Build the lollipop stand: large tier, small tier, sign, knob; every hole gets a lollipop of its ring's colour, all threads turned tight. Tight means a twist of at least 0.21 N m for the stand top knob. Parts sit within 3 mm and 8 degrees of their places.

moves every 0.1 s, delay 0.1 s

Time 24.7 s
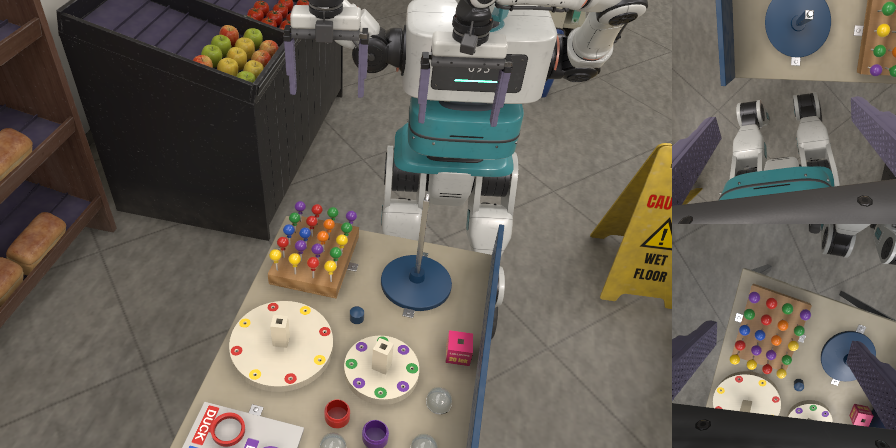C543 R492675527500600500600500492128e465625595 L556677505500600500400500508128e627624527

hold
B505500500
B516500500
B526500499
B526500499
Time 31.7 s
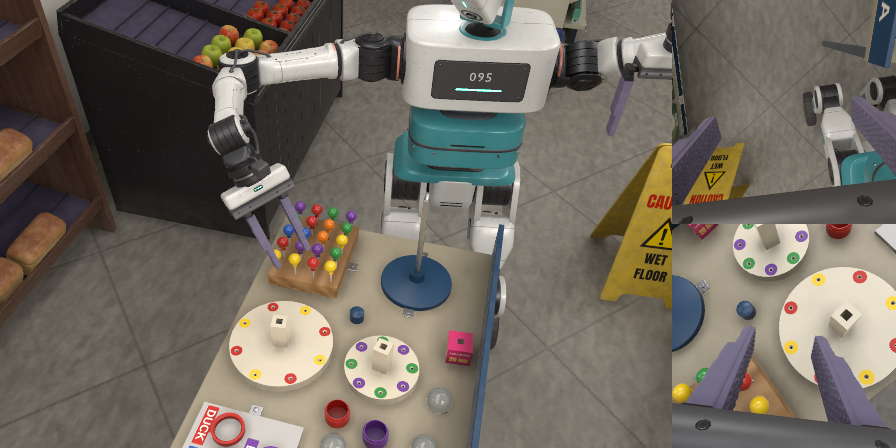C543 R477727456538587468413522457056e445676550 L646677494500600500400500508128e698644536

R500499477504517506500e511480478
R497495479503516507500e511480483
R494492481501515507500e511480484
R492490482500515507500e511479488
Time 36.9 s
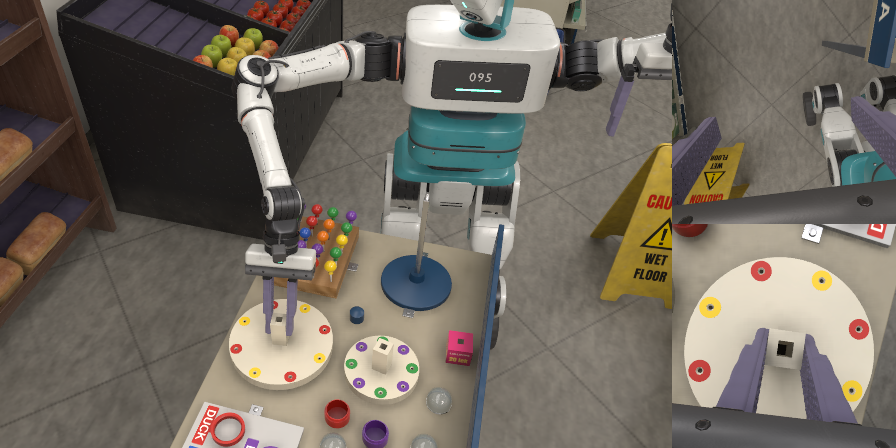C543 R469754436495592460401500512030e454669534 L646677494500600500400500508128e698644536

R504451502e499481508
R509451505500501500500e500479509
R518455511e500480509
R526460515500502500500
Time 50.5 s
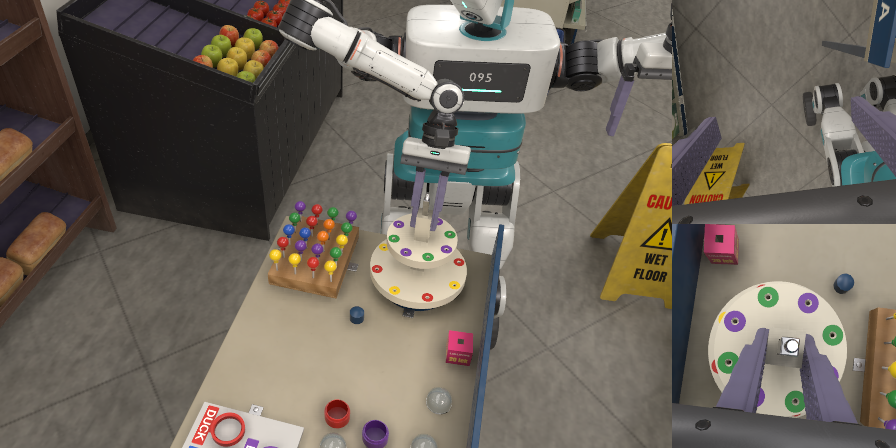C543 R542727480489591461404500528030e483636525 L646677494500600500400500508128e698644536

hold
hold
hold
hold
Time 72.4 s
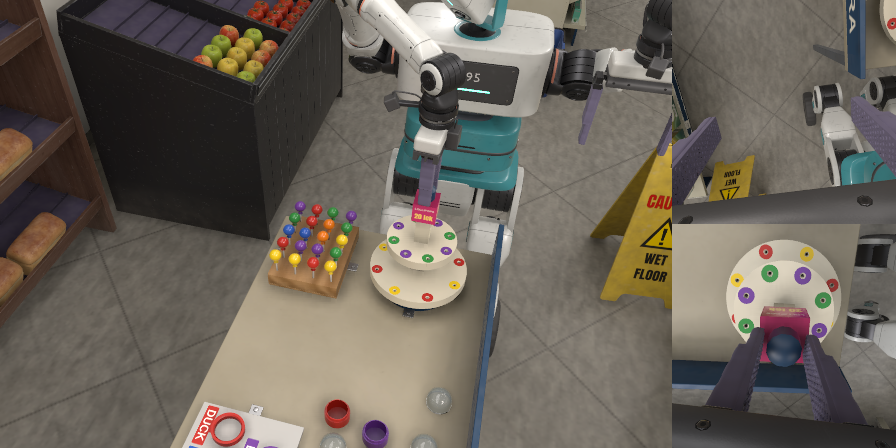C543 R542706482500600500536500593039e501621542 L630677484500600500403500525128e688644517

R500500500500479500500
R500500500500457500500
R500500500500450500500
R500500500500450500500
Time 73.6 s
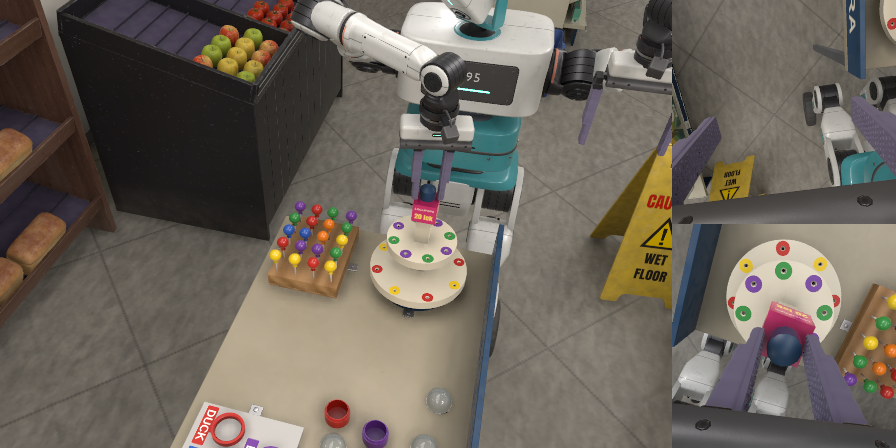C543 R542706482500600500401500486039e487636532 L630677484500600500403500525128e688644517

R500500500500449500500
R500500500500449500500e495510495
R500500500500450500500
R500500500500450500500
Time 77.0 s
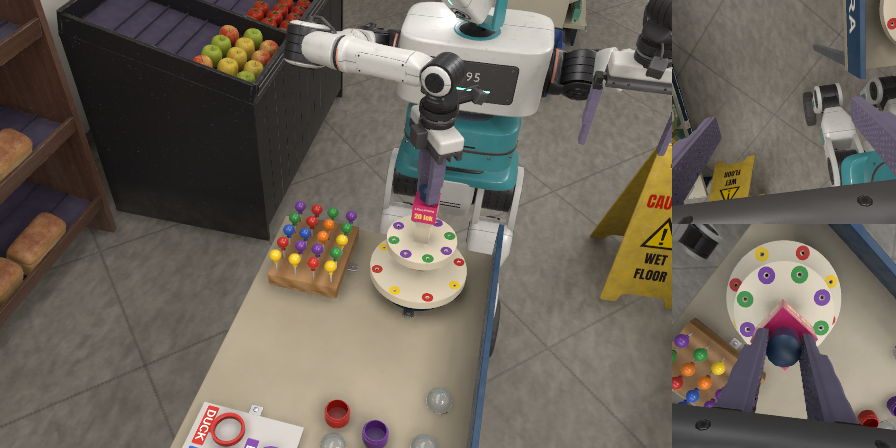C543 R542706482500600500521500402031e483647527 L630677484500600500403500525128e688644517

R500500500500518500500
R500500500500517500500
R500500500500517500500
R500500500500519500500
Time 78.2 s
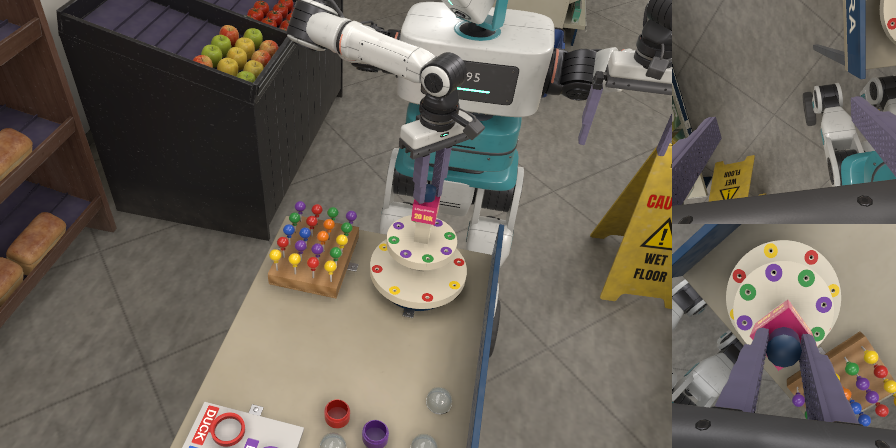C543 R542706482500600500410500456031e486639531 L630677484500600500403500525128e688644517

R500500501500517500500e503494503
R500500501500519500500
R500500501500531500500
R500500501500544500500
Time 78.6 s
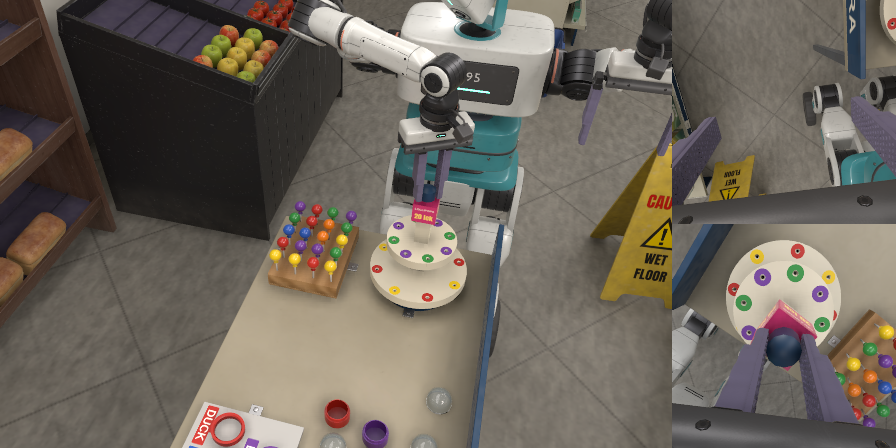C543 R542706482500600500400500491031e487636532 L630677484500600500403500525128e688644517

R500500501500550500500e508486507
R500500501500551500500
R500500501500551500500
R501500501500549500500
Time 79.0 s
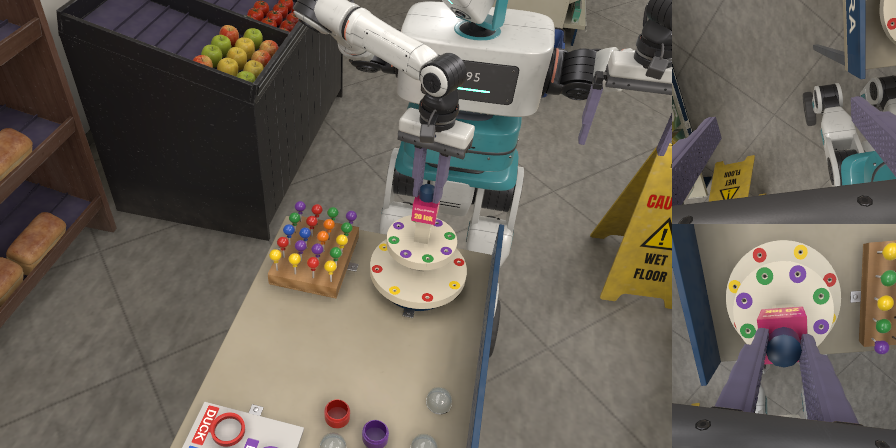C543 R542706482500600500423500564031e490631535 L630677484500600500403500525128e688644517

R501500500500537500500
R501500500500524500500
R501500500500518500500
R501500500500517500500
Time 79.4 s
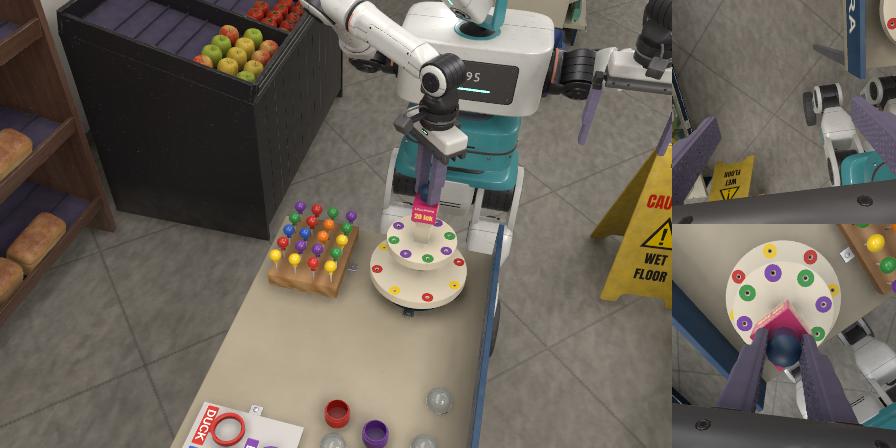C543 R542706482500600500458500591031e493628537 L630677484500600500403500525128e688644517

R501500500500517500500e506493505
R501500500500519500500
R501500500500531500500
R501500500500543500500
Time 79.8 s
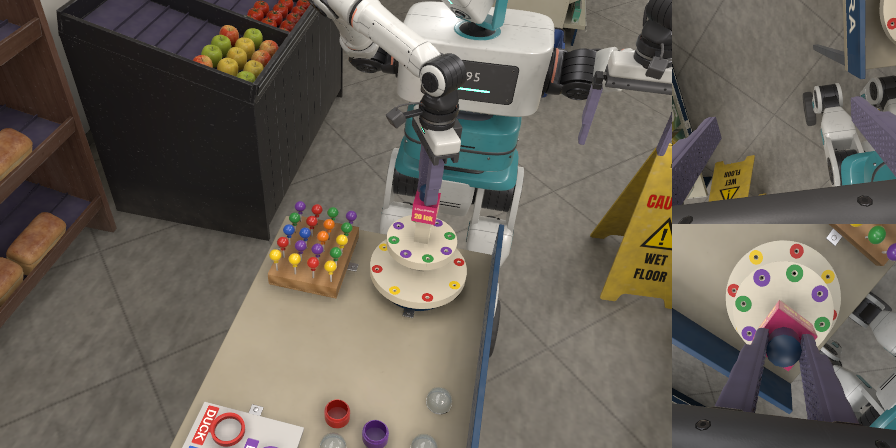C543 R542706482500600500493500600031e496625539 L630677484500600500403500525128e688644517

R501500500500541500500
R501500500500531500510
R501500500500519500508
R501500500500509500500
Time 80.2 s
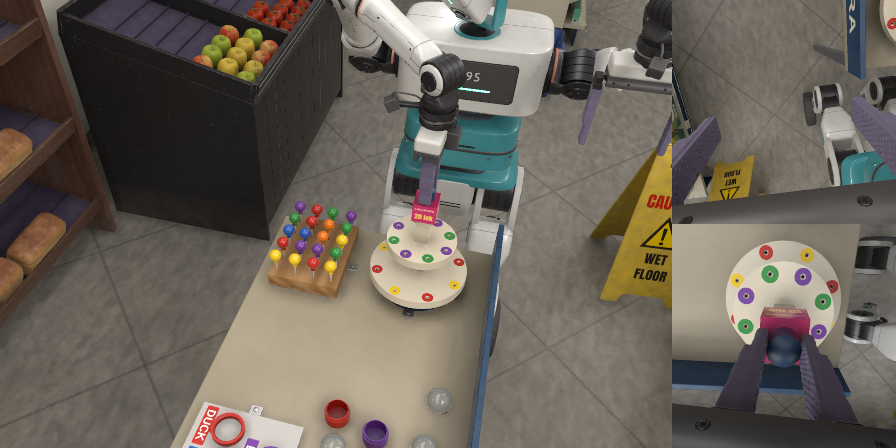C543 R542706482500600500540500592031e500622541 L630677484500600500403500525128e688644517

hold
hold
hold
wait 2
R500500500500478500500
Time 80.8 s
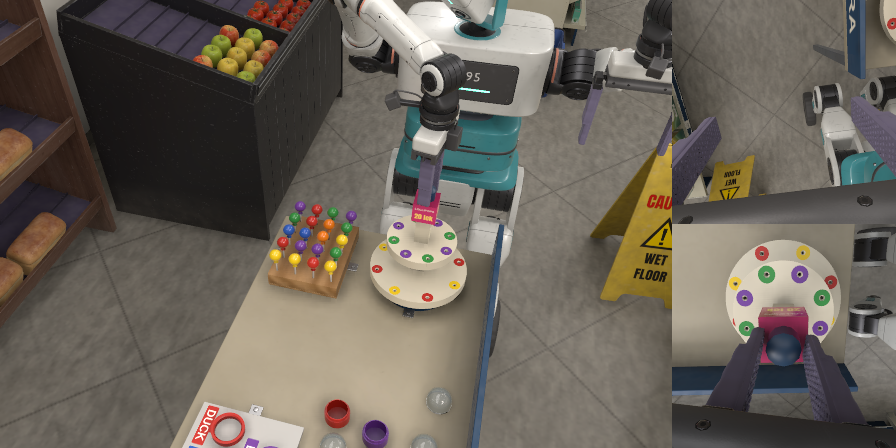C543 R542706482500600500542500591039e500621541 L630677484500600500403500525128e688644517

R500500500500456500500
R499500500500449500500
R499500500500449500500
R500500500500449500500e489511494
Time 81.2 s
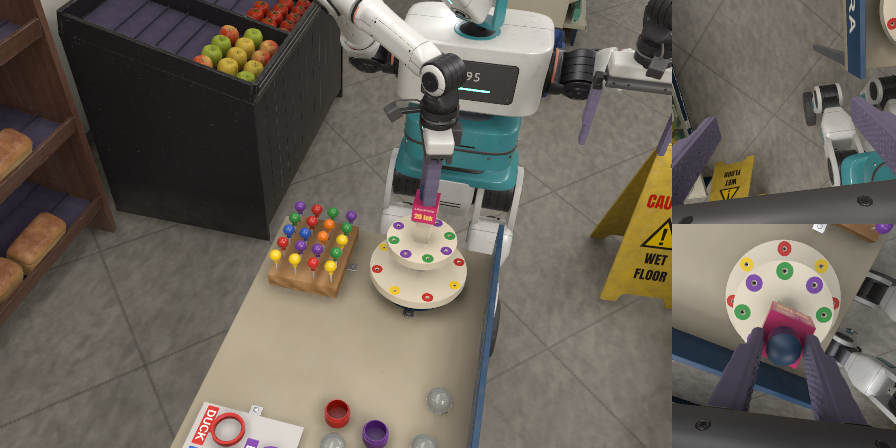C543 R542706482500600500481500598039e494627538 L630677484500600500403500525128e688644517

R500500500500448500500
R500500500500448500500
R500500500500449500500
R501500500500449500500
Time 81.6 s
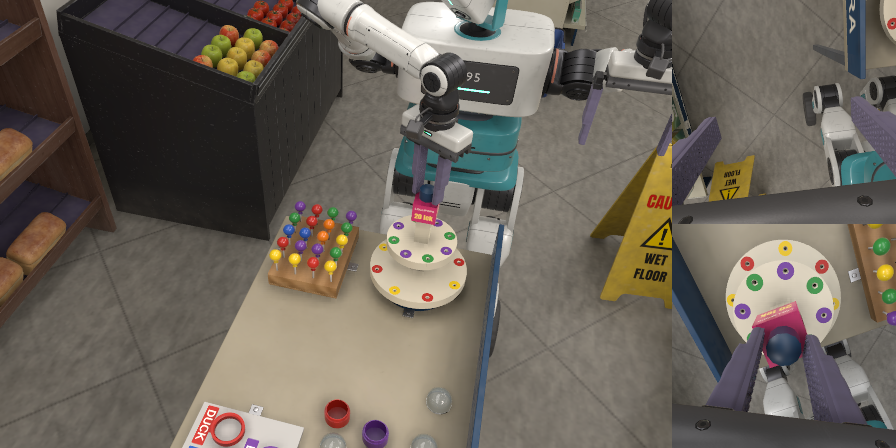C543 R542706482500600500416500555039e489632534 L630677484500600500403500525128e688644517

R500500500500449500500
R500501500500449500500e493511495
R500501500500448500500
R500500500500448500500
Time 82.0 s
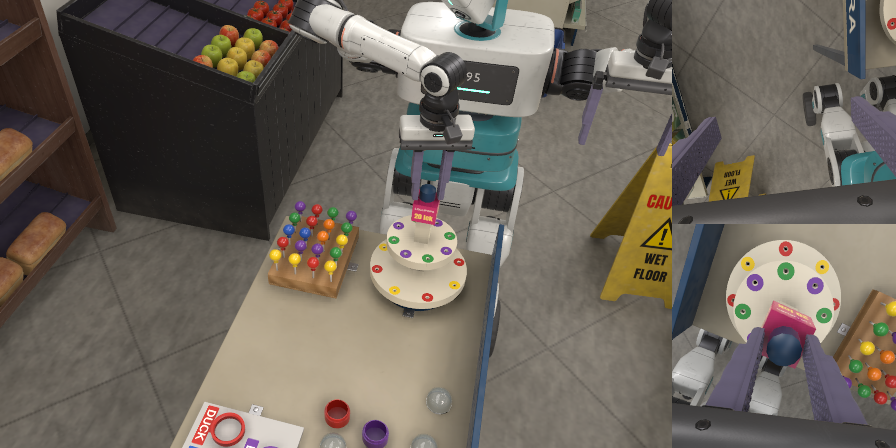C543 R542706482500600500402500479039e486638531 L630677484500600500403500525128e688644517

R500500500500449500500
R500500500501449500500e497510495
R500500500501449500500
R501500500500448500500
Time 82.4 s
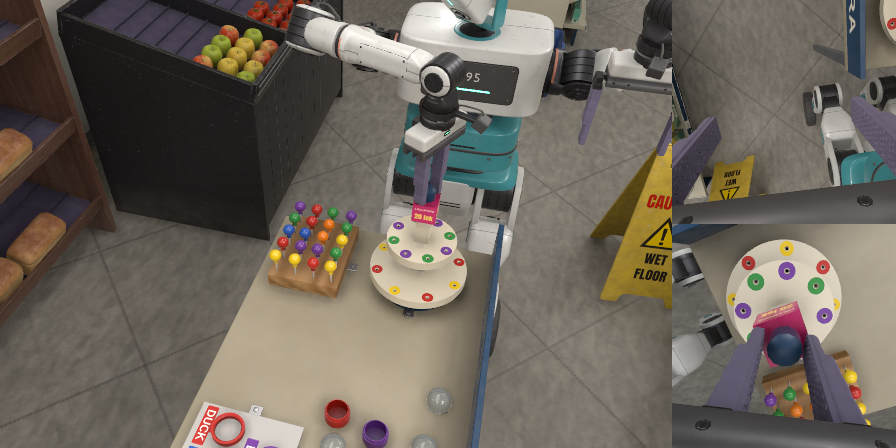C543 R542706482500600500447500415039e484643529 L630677484500600500403500525128e688645517

R500500500500448500500
R500500500500449500500
R500500500500449500500e498508496
R500500500500448500500
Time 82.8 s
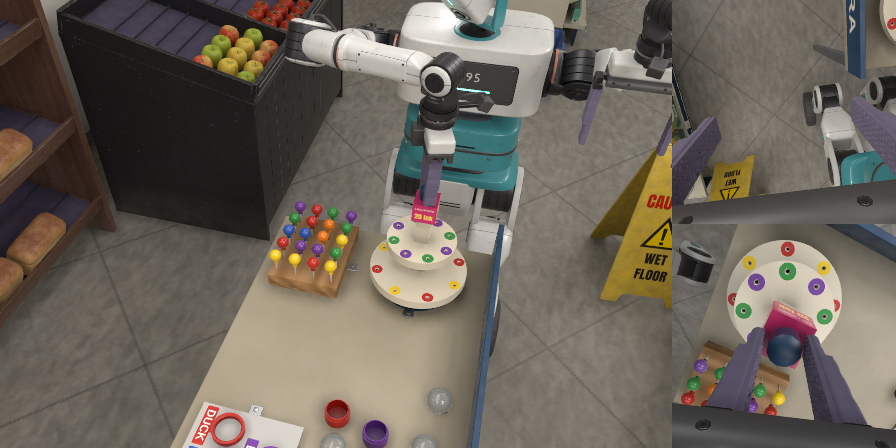C543 R542706482500600500523500403039e483648527 L630677484500600500403500525128e688644517

R500500500500448500500
R500501500500449500500
R500500500500449500500e500507497
R500500500500449500500
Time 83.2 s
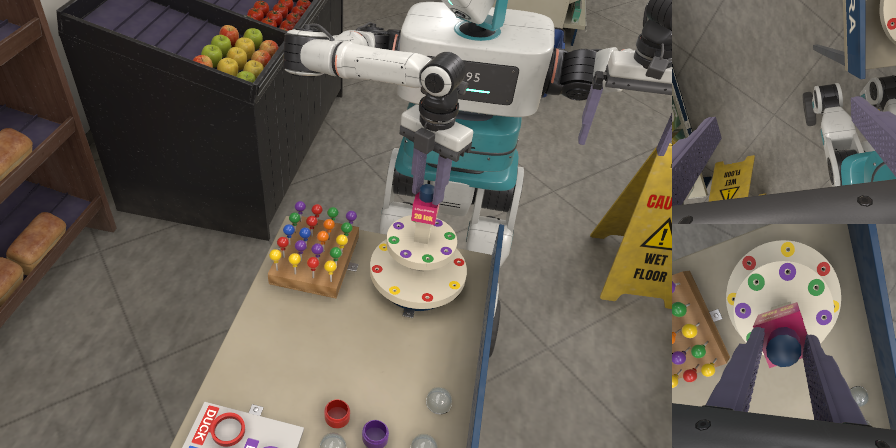C543 R542706482500600500586499448039e482652525 L630677484500600500403500525128e688645517

R500500500500450501500
R500500500500458501500
R500500500500468500484
R500500500500481500500
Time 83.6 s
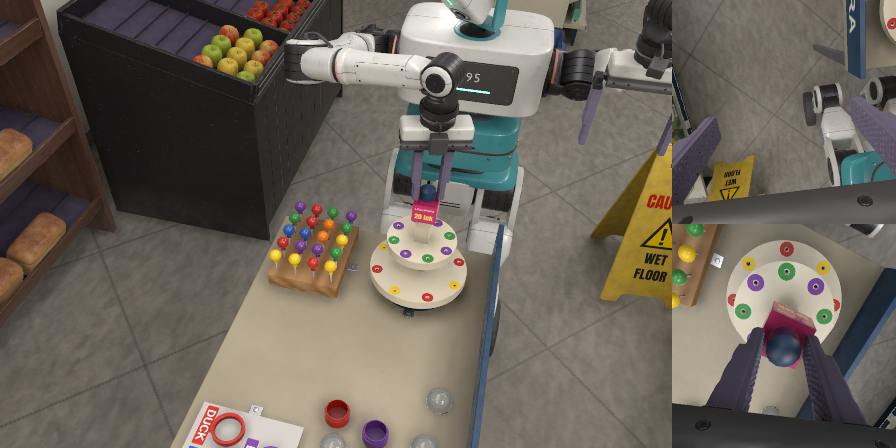C543 R542706482500600500600500509039e482655524 L630677484500600500403500525128e688645517

R500500500500491500500
hold
hold
hold
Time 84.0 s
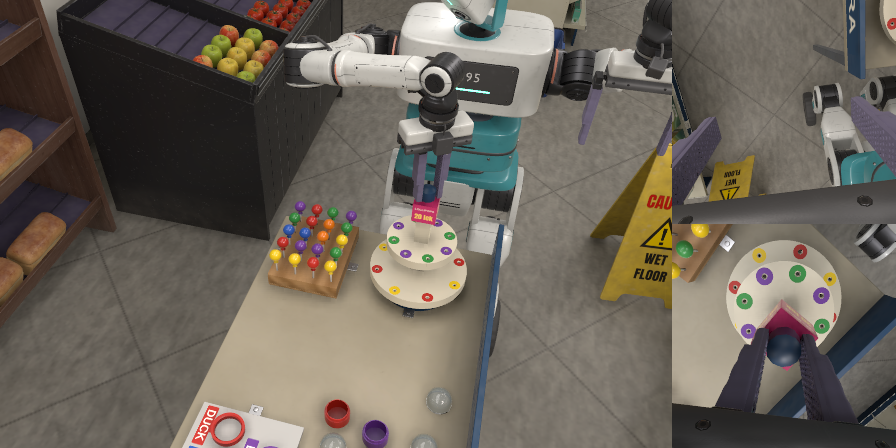C543 R542706482500600500596500528030e482656523 L630677484500600500403500525128e688645517

hold
R501500500500522500500
R501500500500544500500e501490503
R500500500500551500500
R500500500500551500500
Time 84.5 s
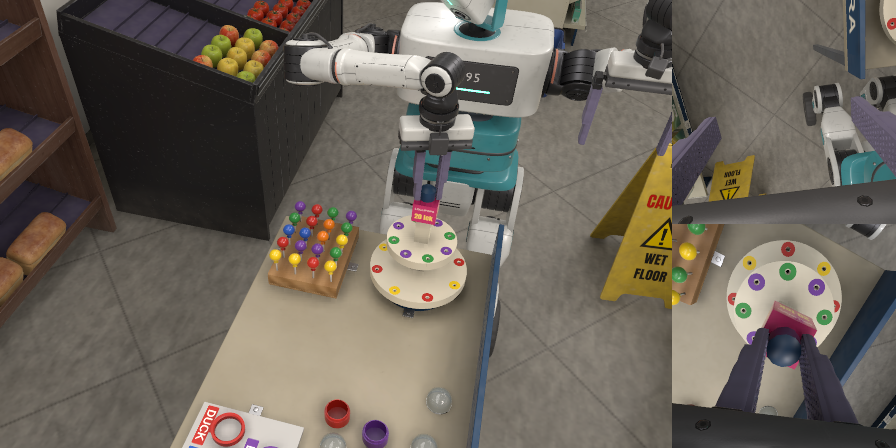C543 R542706482500600500599500485030e482653524 L630677484500600500403500525128e688644517

R500500500500551500500
R500500500500549500500e502490504
R500500500500537500500
R500500500500524500500
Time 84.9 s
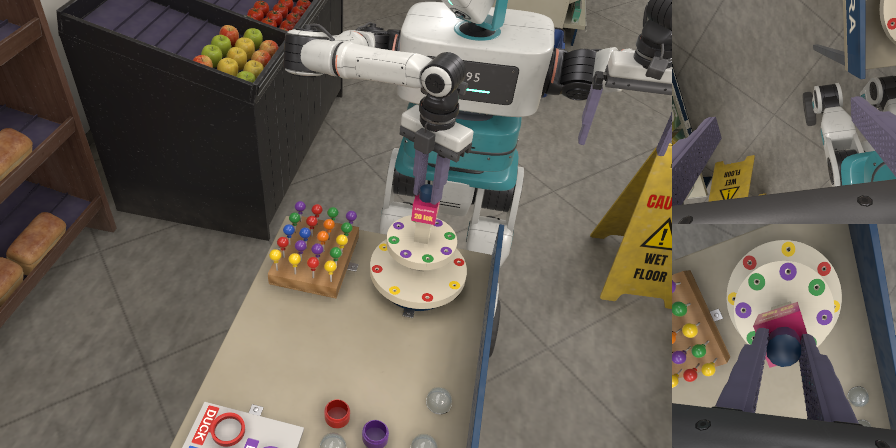C543 R542706482500600500563500422030e483650526 L630677484500600500403500525128e688644517

R500500500500518500500
R500500500500517500500
R500500500500517500500
R500500500500520500500
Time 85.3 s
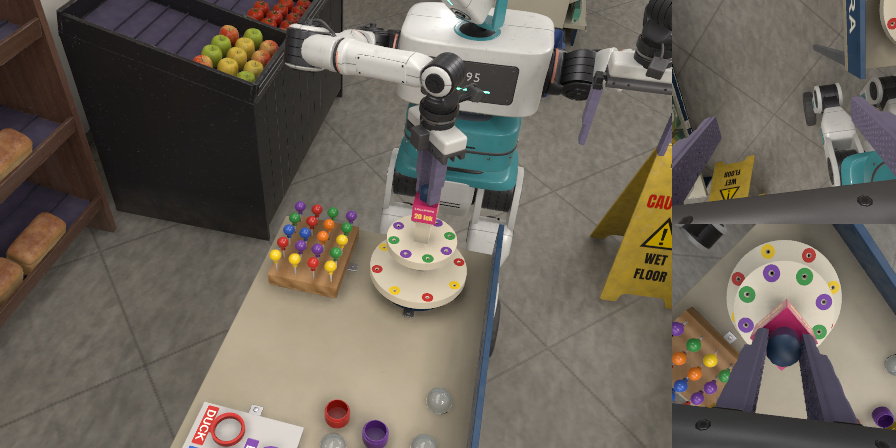C543 R542706482500600500541500409030e483649526 L630677484500600500403500525128e688644517

R500500500500532500500
R500500500500544500500e502489505
R500500500500550500500
R500500500500552500500
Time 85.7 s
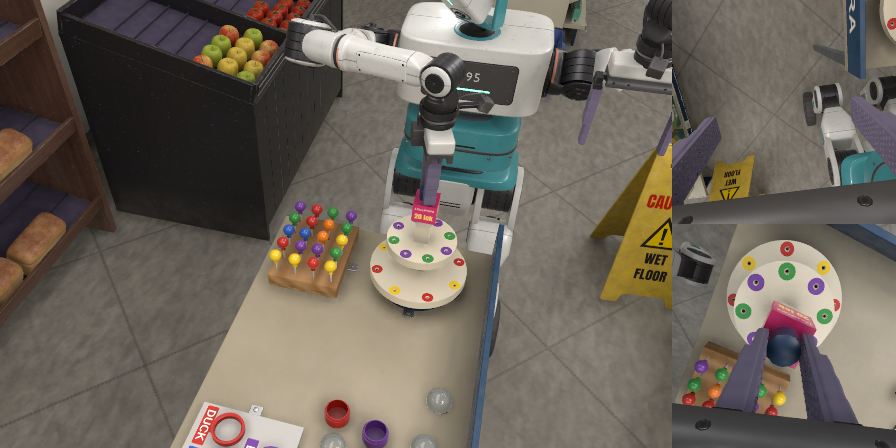C543 R542706482500600500483500401030e484645528 L630677484500600500403500525128e688644517

R500500500500552500500
R500500500500551500500e504487507
R500500500500551500500
R500500500500551500500
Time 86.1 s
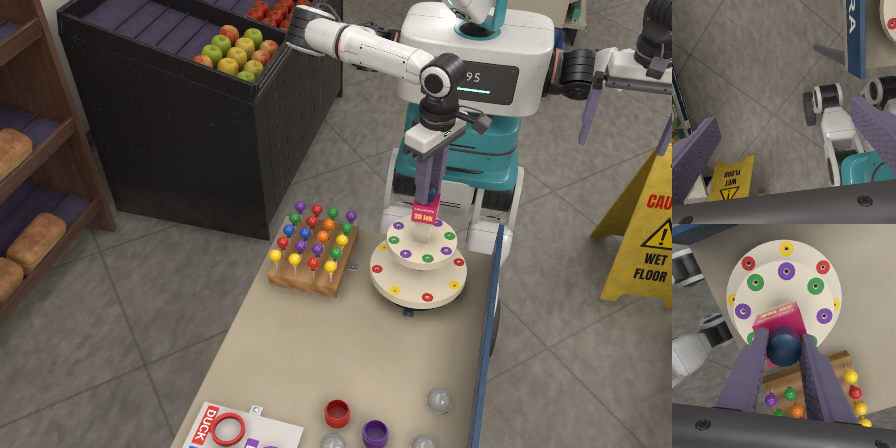C543 R542706482500600500418500443030e485639531 L630677484500600500403500525128e688644517

R500500500500552500500
R500500500500549500500e506487507
R500500500500537500500
R500500500500524500500
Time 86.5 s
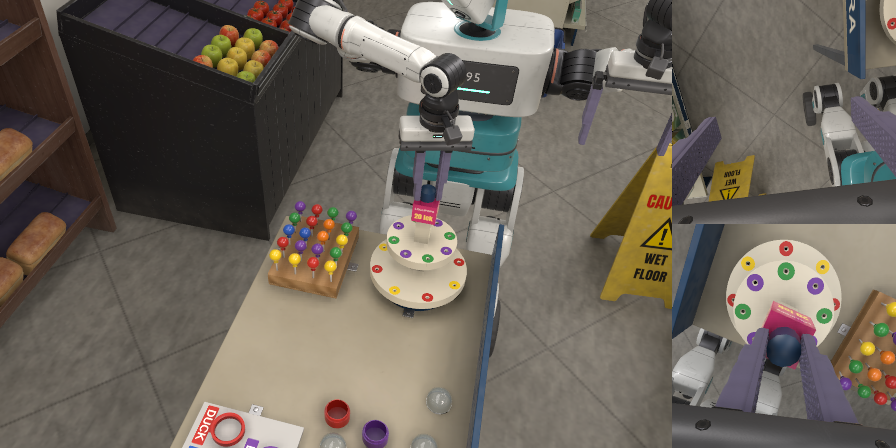C543 R542706482500600500400500507030e487635533 L630677484500600500403500525128e688644517

R500500500500518500500
R500500500500517500500
R500500500500517500500
R500500500500517500500
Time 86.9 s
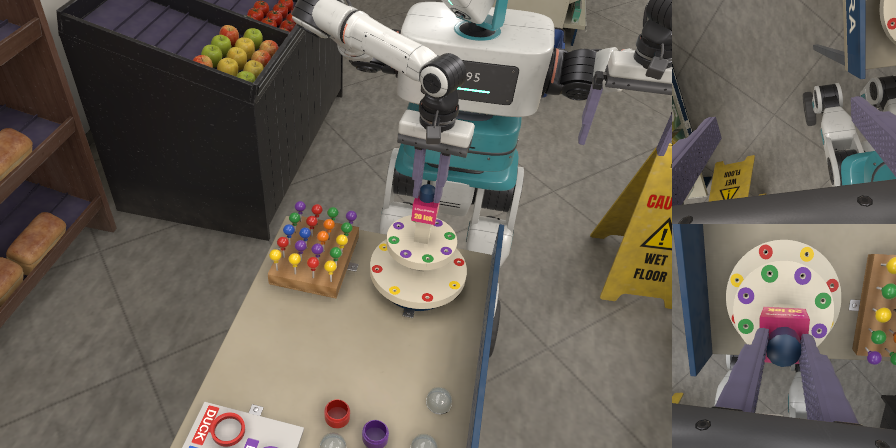C543 R542706482500600500409500542030e489633534 L630677484500600500403500525128e688644517

R500500500500516500500
R500500500500516500500
R500500500500517500500
R500500500500517500500
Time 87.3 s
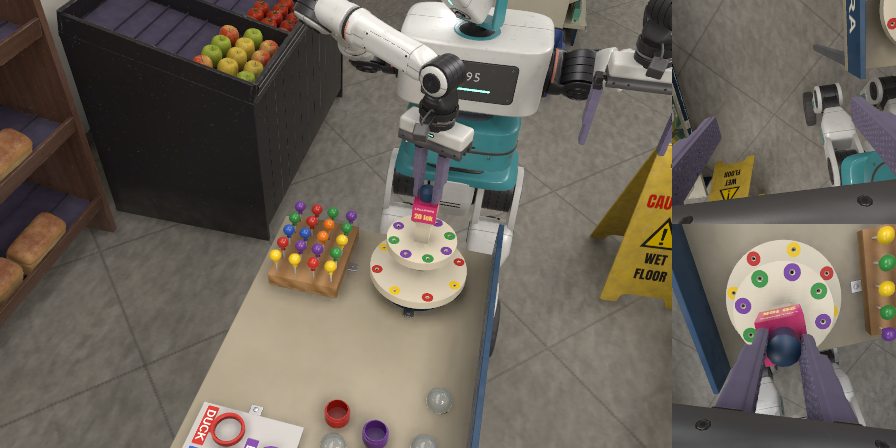C543 R542706482500600500423500564030e490631535 L630677484500600500403500525128e688644517

R500500500500517500500
R500500500500517500500
R500500500500517500500e506493504
R500500500500517500500
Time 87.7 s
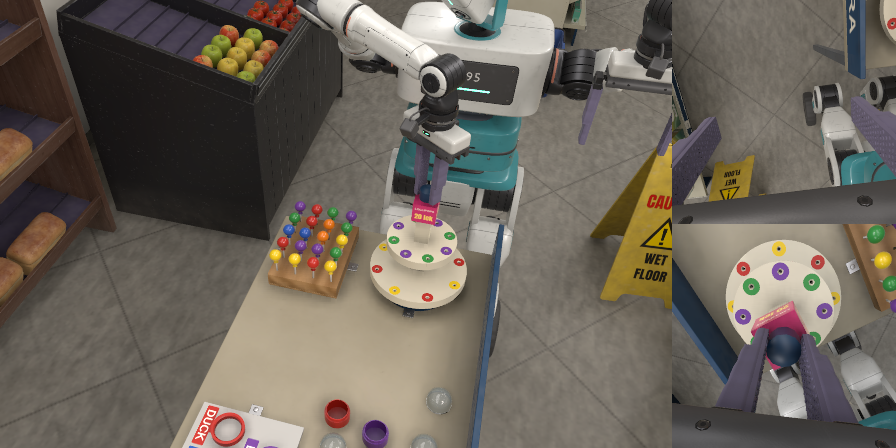C543 R542706482500600500443500582030e492629536 L630677484500600500403500525128e688644517

R500500500500517500500
R500500500500517500500
R501500500500517500500
R501500500500519500500
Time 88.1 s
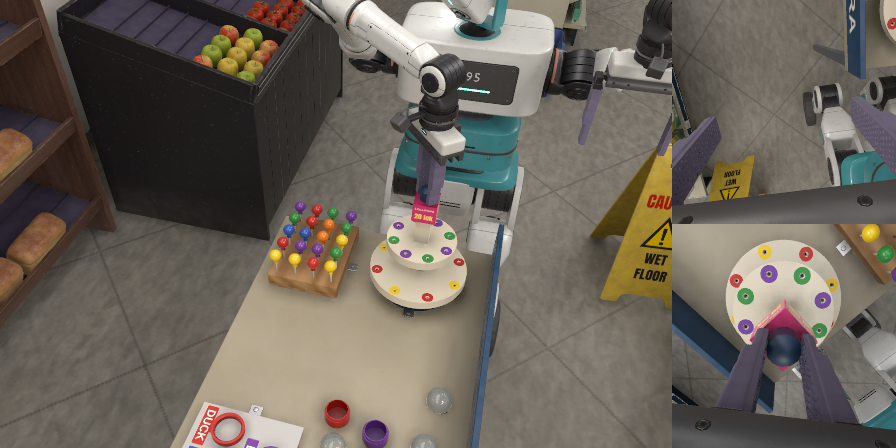C543 R542706482500600500467500594030e494627538 L630677484500600500403500525128e688644517

R500500500500531500500
R500500500500541500500
R500500500500532500500
R500500500500518500500
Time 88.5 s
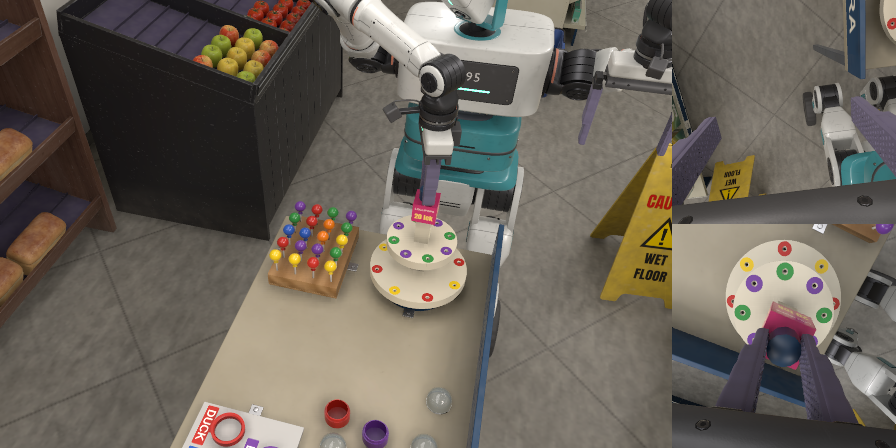C543 R542706482500600500515500599030e497624540 L630677484500600500403500525128e688644517

R500500500500511500500
R500500500500510500500
R500500500500510500500
R500500500500509500510
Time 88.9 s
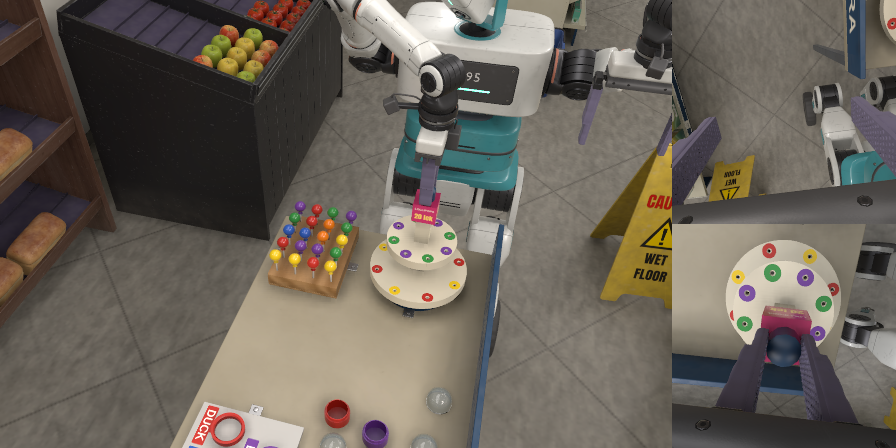C543 R542706482500600500533500594030e498623541 L630677484500600500403500525128e688644517

R500500500500507500508
R500500500500505500500
hold
hold
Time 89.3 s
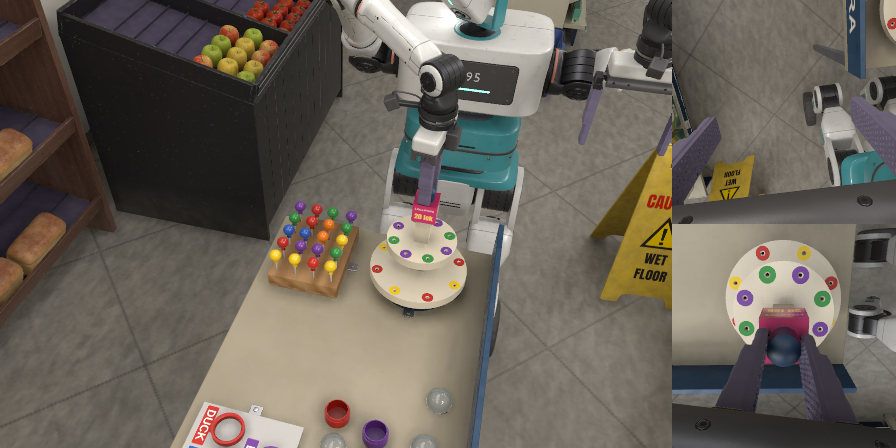C543 R542706482500600500542500591030e499622541 L630677484500600500403500525128e688644517

hold
hold
hold
hold
R500500500500478500500
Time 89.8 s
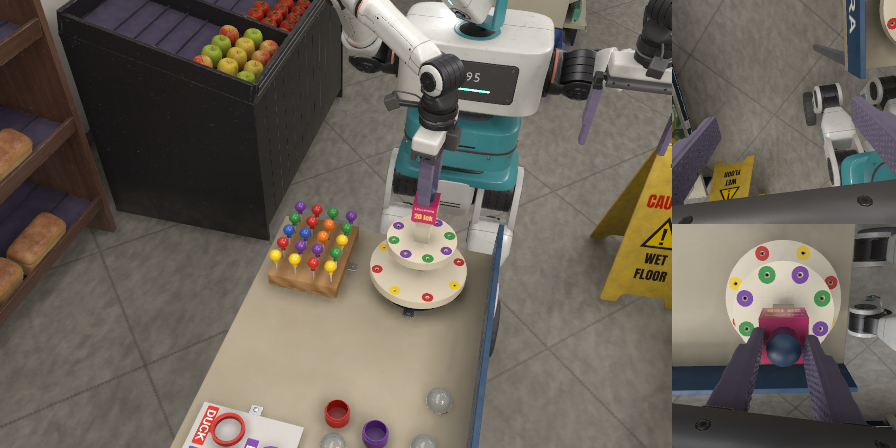C543 R542706482500600500542500591038e499622541 L630677484500600500403500525128e688644517

R500500500500456500500
R500501500500449500500
R500501500500449500500e489511493
R500500500500449500500
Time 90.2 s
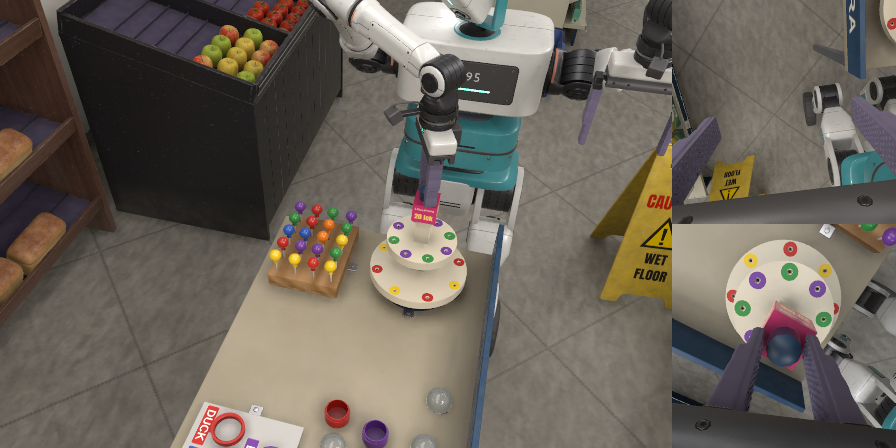C543 R542706482500600501480499598038e494626538 L630677484500600500403500525128e688644517

R501499500499448500500
R500500500500448500500
R500500500500449500500
R500500499500449500500
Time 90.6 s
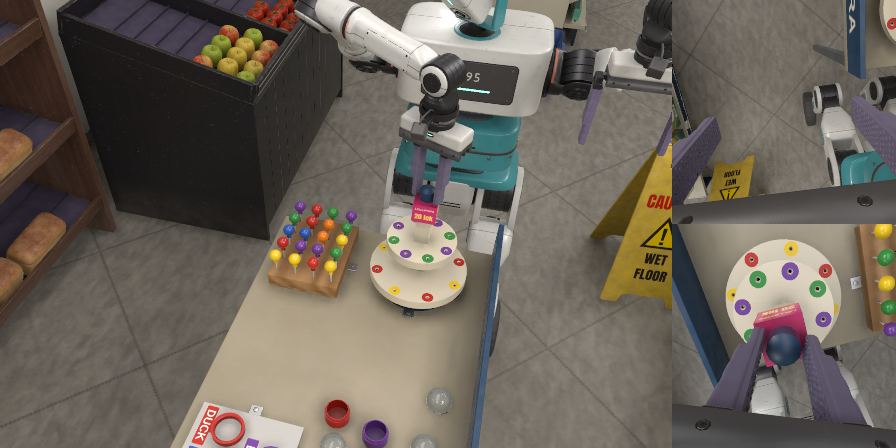C543 R542706482500600500411500546038e489633534 L630677484500600500403500525128e688644517

R500500500500449500500e493511494
R500501500500448500500
R500501500500448500500
R500500500500449500500
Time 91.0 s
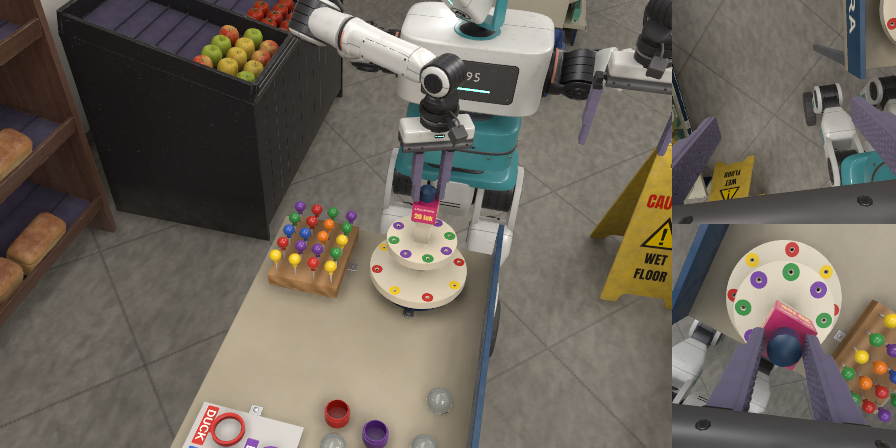C543 R542706482500600500405500468038e486639531 L630677484500600500403500525128e688644517

R500500500500449500500e496510496
R500500501500448500500
R500500500500448500500
R500500500501449500500
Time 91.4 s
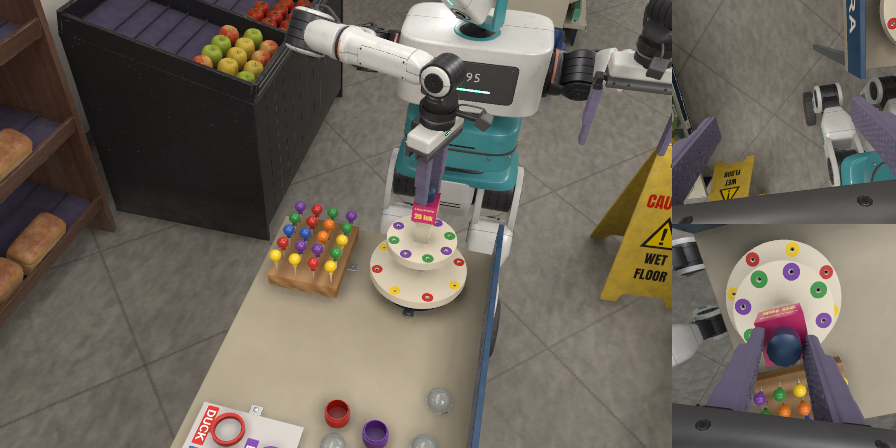C543 R542706482500600500456500410038e484644529 L630677484500600500403500525128e688645517

R500500500501449500500e498509495
R500500500500448500500
R500500500500448500500
R500500500500449500500
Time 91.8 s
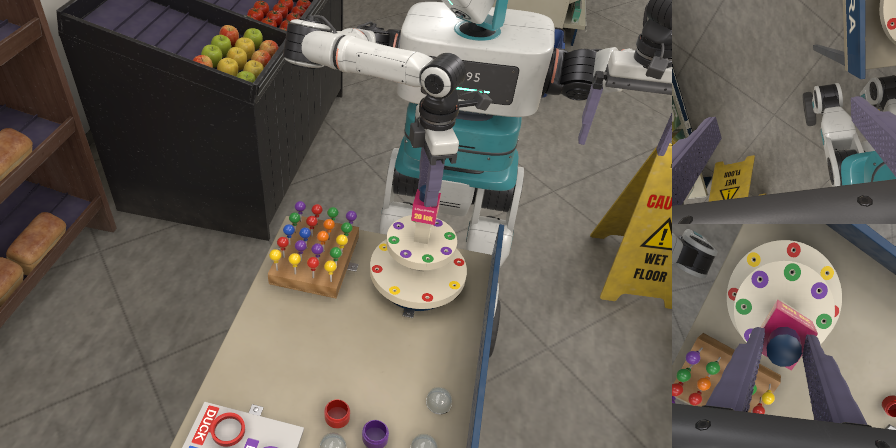C543 R542706482500600500534500406038e483649526 L630677484500600500403500525128e688644517

R501500500500449500500
R500501500500448500500e499507497
R500501500500448500500
R500500500500449500500
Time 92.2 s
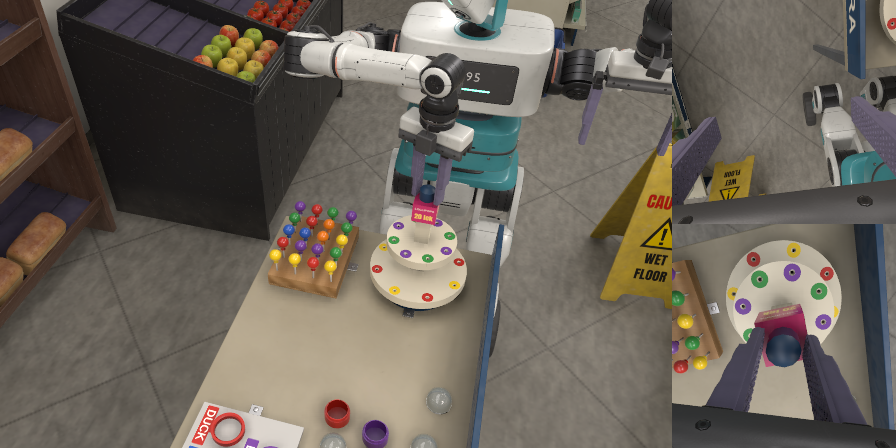C543 R542706482500600500591500458038e482653525 L630677484500600500403500525128e688644517

R500500500500450500500
R500500500500458500500
R500500500500468501485
R500500500500481501500
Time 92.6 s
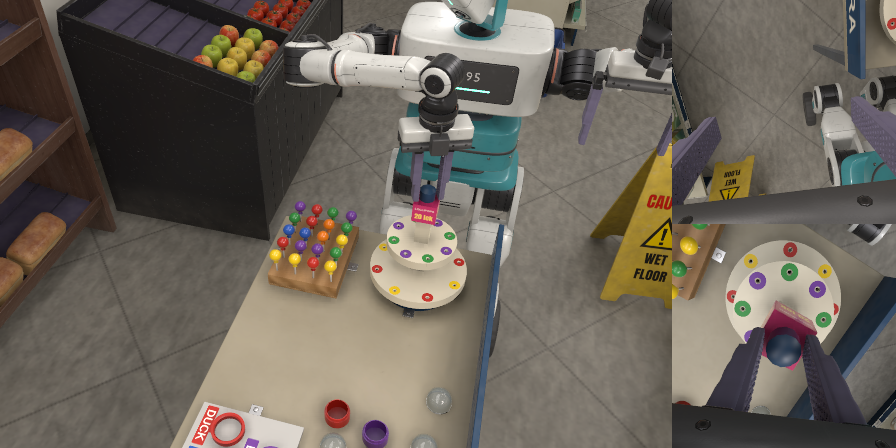C543 R542706482500600500598500521038e482656523 L630677484500600500403500525128e688644517

R500500500500492500500
R500500500500497500500
hold
hold
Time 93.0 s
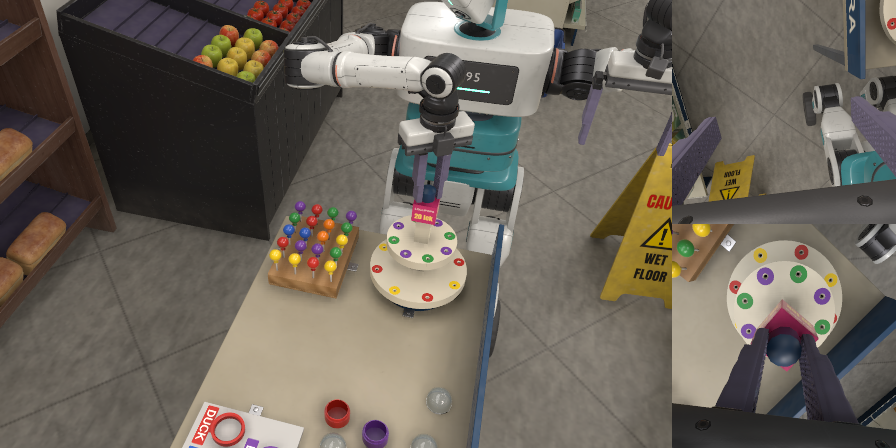C543 R542706482500600500596500529030e482657523 L630677484500600500403500525128e688644517

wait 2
R501500500500522500500e500494503
R501500500500544500500
R500500500500551500500
R500500500500552500500
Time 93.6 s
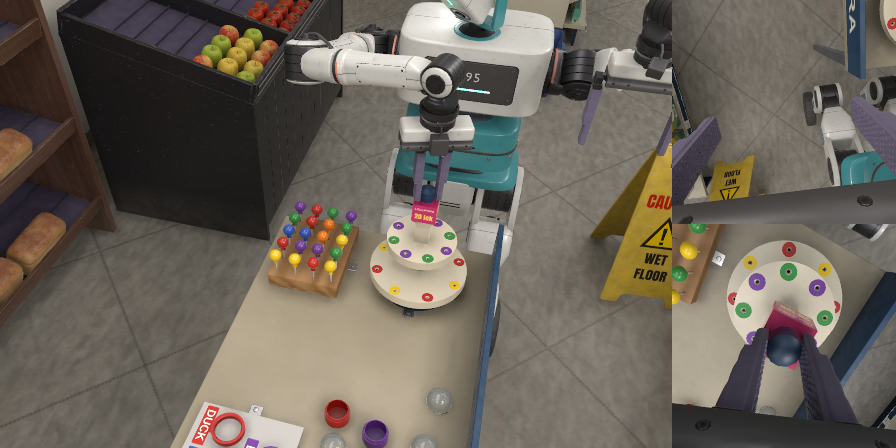C543 R542706482500600500599500486030e482654524 L630677484500600500403500525128e688644517

R500500500500552500500e500489505
R501500500500552500500
R501500500500552500500
R500500500499551500500
